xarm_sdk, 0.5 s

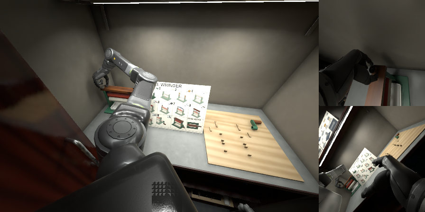R 198 -20 182, -28 96 6, 96 27 3, 96, tips 15 -12 123, 21 106 124, 4 106 125, -13 107 122, -28 104 102. L -28 825 208, -6 6 -100, 99 -8 -7, 19, tips 16 -23 125, 15 -71 126, 7 -44 74, -10 -40 66, -22 -39 59. Base. Head 63 41. Camera 28 79 587, 34 67 -66, 89 -45 0
right.set_servo_cartesian([198.1, -19.9, 181.6, 28.4, -86.1, -102.5])
right.set_gripper_position(850)
right.move_thumb(15.0, -12.0, 123.1)
right.move_index(21.1, 105.7, 124.2)
right.move_middle(4.0, 106.3, 125.3)
right.move_ring(-12.5, 106.7, 121.6)
right.move_little(-28.1, 104.4, 102.2)
left.set_servo_cartesian([-28.2, 825.1, 207.7, -176.0, -2.9, 85.4])
left.set_gripper_position(171)
left.move_thumb(16.0, -23.2, 124.5)
left.move_index(15.2, -71.2, 125.6)
left.move_middle(6.6, -43.8, 74.2)
left.move_ring(-10.1, -40.2, 65.9)
left.move_little(-21.8, -39.4, 59.2)
base.move(0.0, 0.0, 0.0)
head.move(63.0, 41.3)

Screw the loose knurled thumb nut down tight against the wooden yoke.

right.set_servo_cartesian([196.5, -20.6, 181.9, 28.1, -86.0, -102.1])
left.set_servo_cartesian([-31.5, 824.0, 208.9, -177.6, -4.1, 108.9])
left.set_gripper_position(170)
left.move_thumb(15.0, -23.2, 124.5)
left.move_index(15.2, -71.1, 125.6)
left.move_middle(6.6, -43.9, 74.4)
left.move_little(-21.6, -39.4, 59.3)
base.move(-0.1, -0.1, 0.0)
